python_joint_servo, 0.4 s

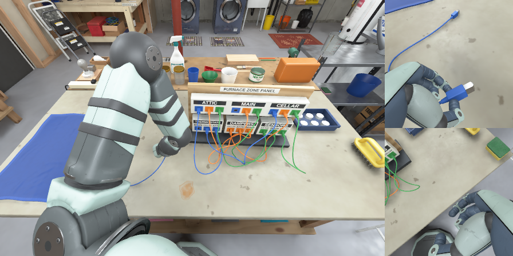R joints 152 55 37 84 74 -49 -8, 464 -333 347, -20 80 -57, 58 -37 -72, 20, tips 14 17 90, 14 62 92, 5 37 62, -8 34 56. L joints 129 14 10 131 46 14 142, 405 339 94, 63 4 -78, 53 -76 38, 4, tips 14 -27 91, 15 -48 92, 5 -38 53, -8 -36 47. Torso joints 828. Base. Head 31 49. Camera 122 39 679, 56 34 -75, 52 -86 0
right.servo_j([2.654, 0.963, 0.648, 1.458, 1.288, -0.862, -0.135])
right.gripper.move(0.020)
right.move_thumb(0.014, 0.017, 0.090)
right.move_index(0.014, 0.062, 0.092)
right.move_middle(0.005, 0.037, 0.062)
right.move_ring(-0.008, 0.034, 0.056)
left.servo_j([2.249, 0.236, 0.175, 2.288, 0.795, 0.244, 2.474])
left.gripper.move(0.004)
left.move_thumb(0.014, -0.027, 0.091)
left.move_index(0.015, -0.048, 0.092)
left.move_middle(0.005, -0.038, 0.053)
left.move_ring(-0.008, -0.036, 0.047)
torso.move(0.828)
base.move(0.000, 0.000, 0.000)
head.move(0.543, 0.852)

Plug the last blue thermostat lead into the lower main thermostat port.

right.move_index(0.014, 0.061, 0.092)
right.move_middle(0.005, 0.037, 0.061)
left.servo_j([2.457, 0.515, 0.075, 2.280, 0.636, 0.160, 2.299])
left.gripper.move(0.000)
left.move_thumb(0.016, -0.044, 0.081)
left.move_index(0.019, -0.032, 0.081)
left.move_ring(-0.008, -0.036, 0.046)
head.move(0.541, 0.852)
